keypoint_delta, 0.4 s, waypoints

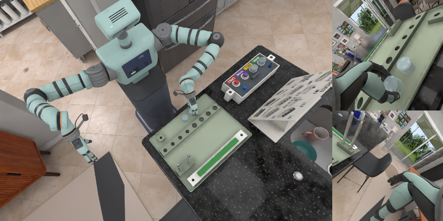R -436 715 150, 0 100 0, 44 0 -90, 81, tips 13 -10 103, 18 89 104, 3 90 105. L 38 958 432, -1 100 0, -41 0 91, 36, tips 13 -13 105, 20 -61 105, 6 -61 105. Base. Camera 1904, -12 90 42, 99 13 0

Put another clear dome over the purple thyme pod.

R500500500 L535453519506501488494501514t500492499i499504499m500504499 B500500500
